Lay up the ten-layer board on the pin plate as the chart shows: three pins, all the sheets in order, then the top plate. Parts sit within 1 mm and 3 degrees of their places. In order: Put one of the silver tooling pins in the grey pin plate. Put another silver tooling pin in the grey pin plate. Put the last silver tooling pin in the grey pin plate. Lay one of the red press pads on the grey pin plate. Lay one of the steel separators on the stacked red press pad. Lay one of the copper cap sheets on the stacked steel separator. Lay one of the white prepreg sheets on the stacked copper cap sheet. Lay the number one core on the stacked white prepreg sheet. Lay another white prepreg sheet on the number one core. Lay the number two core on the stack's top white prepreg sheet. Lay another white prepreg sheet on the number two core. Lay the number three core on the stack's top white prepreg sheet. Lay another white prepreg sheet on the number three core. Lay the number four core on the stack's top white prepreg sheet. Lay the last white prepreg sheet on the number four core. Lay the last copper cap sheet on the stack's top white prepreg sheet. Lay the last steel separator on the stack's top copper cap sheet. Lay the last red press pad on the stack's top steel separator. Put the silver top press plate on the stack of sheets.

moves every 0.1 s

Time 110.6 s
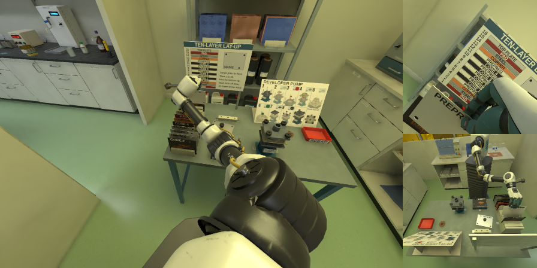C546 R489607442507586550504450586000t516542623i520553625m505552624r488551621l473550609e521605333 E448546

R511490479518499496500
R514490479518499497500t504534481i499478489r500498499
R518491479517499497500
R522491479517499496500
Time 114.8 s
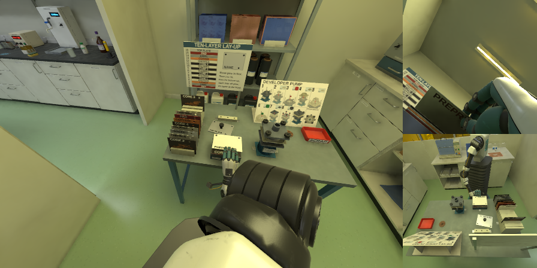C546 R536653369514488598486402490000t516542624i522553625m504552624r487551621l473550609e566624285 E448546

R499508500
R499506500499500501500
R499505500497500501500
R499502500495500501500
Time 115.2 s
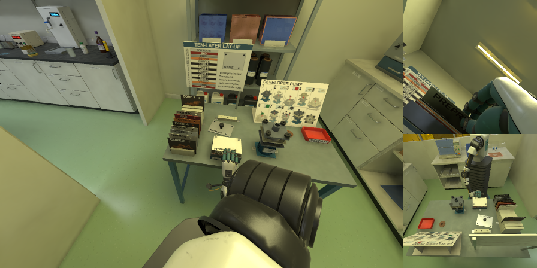C546 R536656369514490598486401492000t516542624i522553625m504552624r487551621l473550609e563625285 E448546

R499499500492500501500
R499498500489500501500
R499497500487501502500
R499497499491501502500
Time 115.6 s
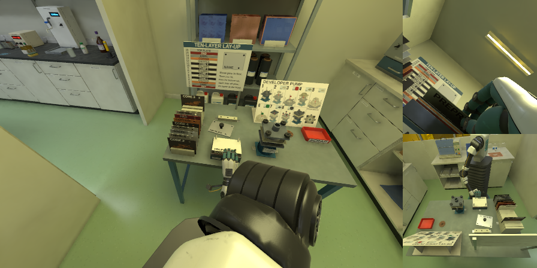C546 R536657369515506599489401508000t516542624i522553625m504552624r487550620l473550609e570622281 E448546

R498498499497500501500
hold
hold
hold
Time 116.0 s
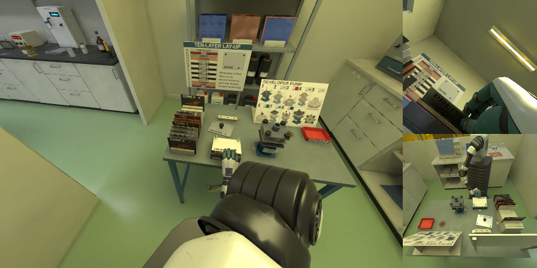C546 R536657369515509598490401510000t516542624i522553625m504552624r487550620l473550609e571622280 E448546

hold
R499499499
hold
hold
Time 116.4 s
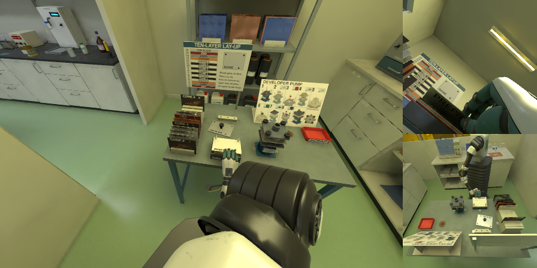C546 R536657369515509599490401510000t516542624i522553625m504552624r487550620l473550609e570622280 E448546

hold
Rt500518493i498488495m500497499r501498499
Rt500501500i500499500m500499500r500499500
Rt500498500i500502500m500502500r500502500l500502500
Rt500497500i501504500m500504500r499504500l500504500
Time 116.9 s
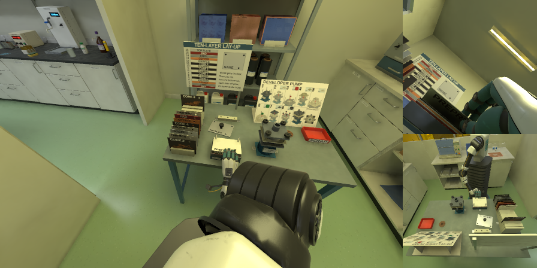C546 R536657369515509598490401510000t516538625i522554625m504553625r488551620l473551609e571622280 E448546

Rr500504500l500504500
Rt500499499
hold
hold
R497499488
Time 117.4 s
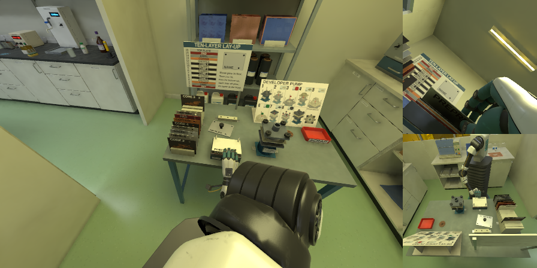C546 R536657369515509598490401510004t516538623i522557625m504556625r488555621l473554609e571622280 E448546

R493499468
R489492461498501501500
R484480472494502502500m500501500r500502500l500506500
R476473490490504503500t500499501i499501500r500503501
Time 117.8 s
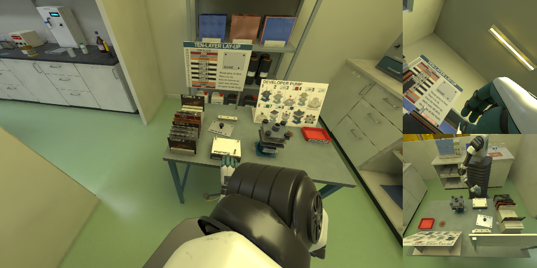C546 R532653356517513598492401515005t516537624i522557625m504556625r488555621l473556609e574620271 E448546

R464472505486505505500m500502501r500503501
R457475515484504506500
R454477520484503506500r500501500
R453477522484503506500
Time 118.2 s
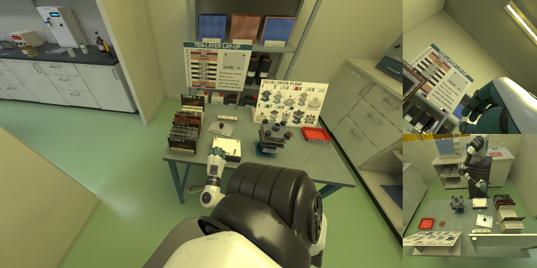C546 R515644361521536591501407537007t515536624i521558625m504558626r488558621l473560609e568624268 E448546

R454478523484502506500
R455480524483501506500
R456482523483500506500
R456483522483500506500
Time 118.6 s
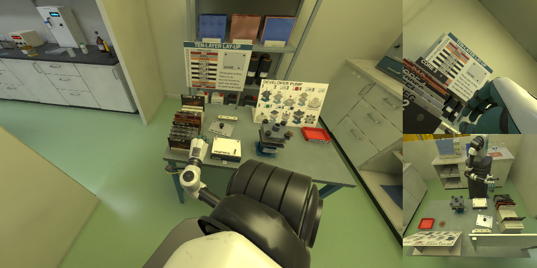C546 R497636370518560578510420559007t516536625i521558625m504558626r488558621l473560609e550633271 E448546

R457484521483499506500
R460488519483498505500
R464494516483498505500
R471503513483498504500
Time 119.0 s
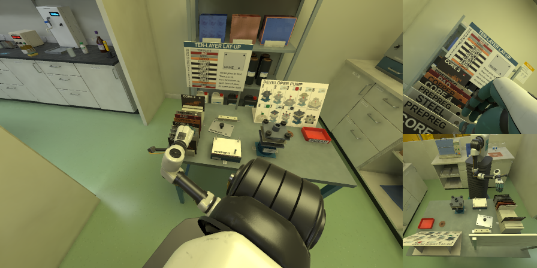C546 R480633378511579561515438577007t516536625i521558625m504558626r488558621l473560609e527636279 E448546

R481513508485498502500
R491518503489499501500
R497516500
R500512499
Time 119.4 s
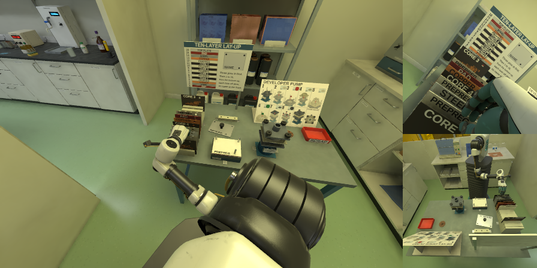C546 R474640380509588547515452587007t516536625i521558625m504558626r488558621l473560609e521635283 E448546

R500510499
R500508499
R499506499
R499505499
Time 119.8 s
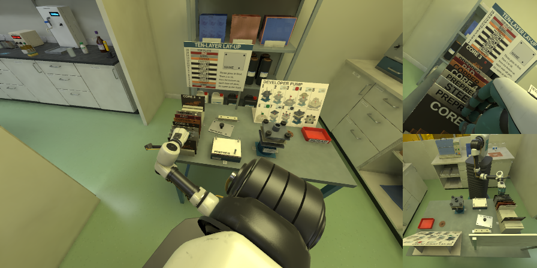C546 R474644380509588547515452586007t516536625i521558625m504558626r488558621l473560609e522635282 E448546

R500503499
R500501499
hold
hold
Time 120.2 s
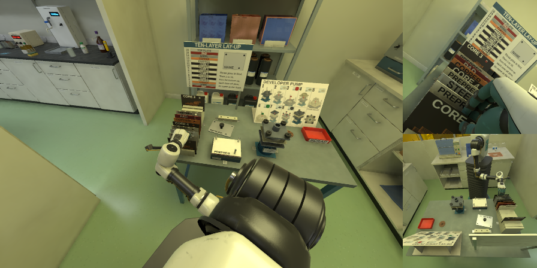C546 R474646380509588547515452586007t516536625i521558625m504558626r488558621l473560609e522635282 E448546

hold
Rt499505500i500495500m500495500r500495500l500495500
hold
Rt500506500i500495500m500494500r500495500l500495500
Rt501508497i499497498m500498498r500498499l500494500
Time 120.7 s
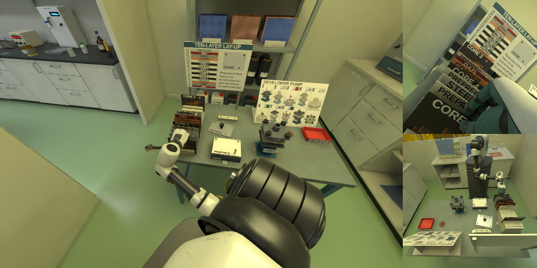C546 R474645380508588547515452586000t515538625i521554626m504553626r487555622l473555609e522635282 E448546

Rt503522490i499490495m500495496r501496498
Rt505535481i499483492m500492495r501494498
R500496500499500501500t505536479i499482491m501490495r501494497
R500490501497499501500t505535480i496482491r501493497
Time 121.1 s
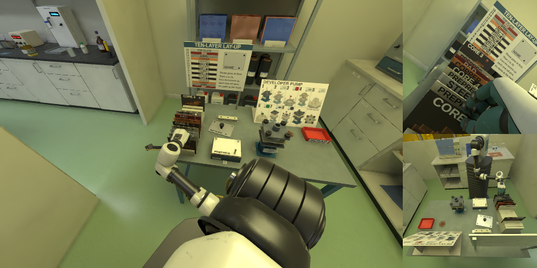C546 R474645380508589546515454587000t515542623i523553625m504554625r487555622l473551609e523635282 E448546

R500485501494498501500t504534481i493481491
R500483501491498501500t505532482i498480490m500489494
R500481501490498501500
R500479501490497501500
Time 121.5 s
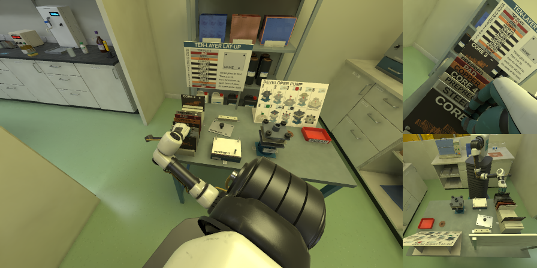C546 R474638381504594534512466593000t515543623i520553625m504553625r488554622l473551609e522634288 E448546

R503474497492497500500
R509469492497497499500
R517466487504497499500
R527466482511498498500i499479489r500498499
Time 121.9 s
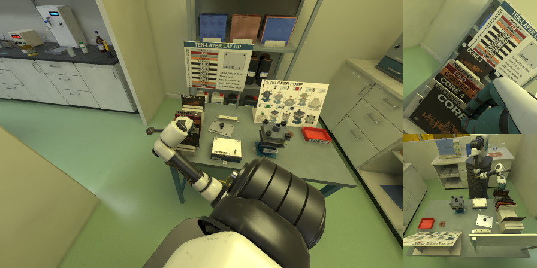C546 R480626377504594534507466594000t515543623i520554625m504552624r488551620l473551609e525633293 E448546

R533470478515498497500
R534478476517499496500
R532484475518500496500
R528489476518500496500
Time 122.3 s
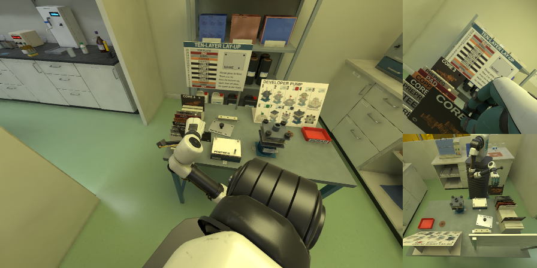C546 R494617368508582557504443582000t516543623i523554625m504552624r488552620l473551609e543633284 E448546

R525493479518500496500
R523496483517502496500
R521498491515505497500
R520501502514509497500
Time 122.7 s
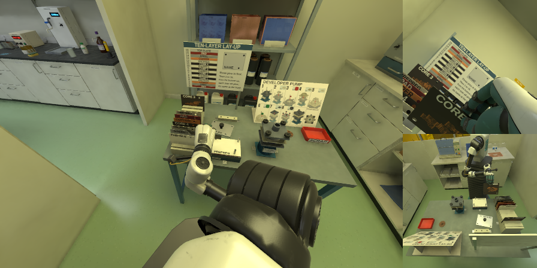C546 R505615363515566574504425566000t516543623i523553625m504552624r488552620l473551609e561628274 E448546

R518504510514511497500
R517508514514512496500
R517512515515511496500
R518517515516508496500
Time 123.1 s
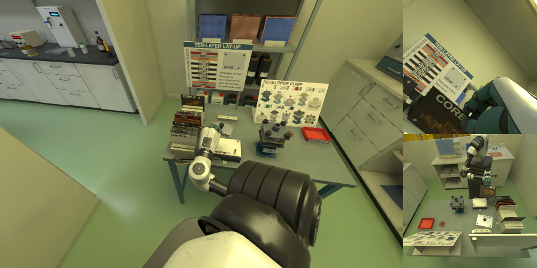C546 R514619370531547583509412546000t516543623i523553625m504552624r488552620l473551609e566625279 E448546

R519522512517506496500
R520525509517503496500
R519523504517500495500
R517520497516497495500t503532482i497478489m501491496
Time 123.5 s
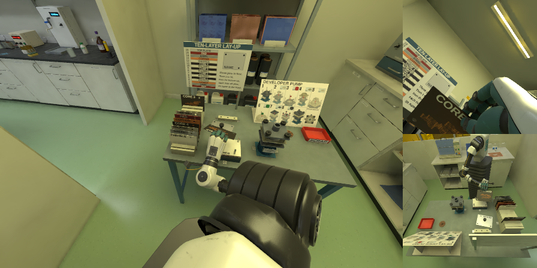C546 R523628373535522591504403522000t516543623i523553625m504552624r488552620l473551609e569622282 E448546

R515518493516494495500
R515516492515491494500
R516516492513489493500
R518519494511488493500
